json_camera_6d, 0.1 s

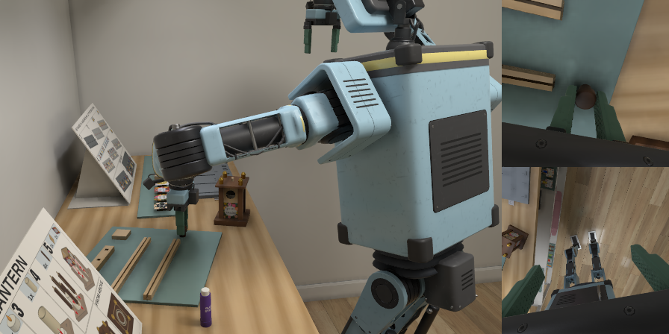R 228 -382 1439, -1 95 32, 80 -18 57, 110. L -188 167 1219, -2 95 32, 12 -31 94, 23. Base. Camera 578, 1 -95 -31
{"right": {"position": [0.228, -0.382, 1.439], "rotation": [-0.600, -0.261, 0.756, 0.800, -0.179, 0.573], "gripper": 0.110}, "left": {"position": [-0.188, 0.167, 1.219], "rotation": [-0.993, -0.054, 0.104, 0.115, -0.314, 0.942], "gripper": 0.023}, "base": [0.000, 0.000, 0.000]}

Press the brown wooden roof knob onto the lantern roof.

{"right": {"position": [0.228, -0.382, 1.440], "rotation": [-0.600, -0.261, 0.756, 0.800, -0.179, 0.573], "gripper": 0.110}, "left": {"position": [-0.188, 0.153, 1.215], "rotation": [-0.993, -0.054, 0.103, 0.115, -0.315, 0.942], "gripper": 0.000}, "base": [0.000, 0.000, 0.000]}
